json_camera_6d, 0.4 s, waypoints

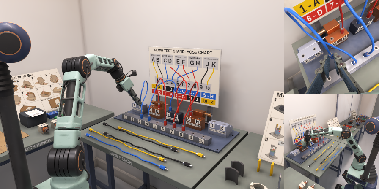R -25 43 1440, 51 71 49, 50 22 -84, 14. Base. Camera 572, -4 -96 -29
{"arm": {"position": [-0.025, 0.043, 1.440], "rotation": [0.700, -0.669, 0.249, 0.504, 0.216, -0.836], "gripper": 0.014}, "base": [0.000, 0.000, 0.000]}

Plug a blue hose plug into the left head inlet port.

{"arm": {"position": [0.044, 0.030, 1.463], "rotation": [0.649, -0.757, 0.078, 0.391, 0.245, -0.887], "gripper": 0.000}, "base": [0.000, 0.000, 0.000]}
